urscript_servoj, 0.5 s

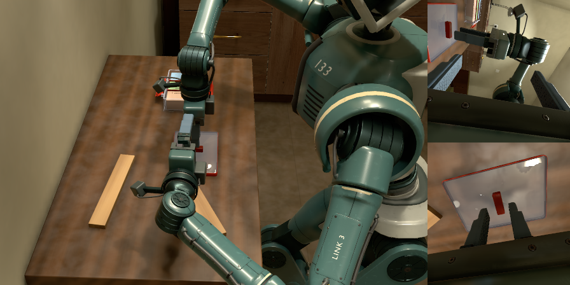R joints 109 25 -116 113 -80 68 78, 382 -72 51, -1 0 -100, 7 -100 0, 32. L joints 17 46 -23 115 130 -56 20, 379 82 150, 1 -100 1, 1 1 100, 110. Torso joints 330. Base. Camera 256 1009 849, 6 -80 -60, -100 -9 1
servoj([1.8957, 0.4448, -2.0166, 1.9739, -1.3970, 1.1870, 1.3623]) # right
rq_move(182) # right
servoj([0.2910, 0.8018, -0.4094, 2.0130, 2.2696, -0.9721, 0.3408]) # left
rq_move(0) # left
set_torso([0.330])
set_base([0.000, 0.000, 0.0000])

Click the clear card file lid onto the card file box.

servoj([1.8446, 0.4288, -2.0521, 1.9595, -1.4625, 1.1466, 1.3810]) # right
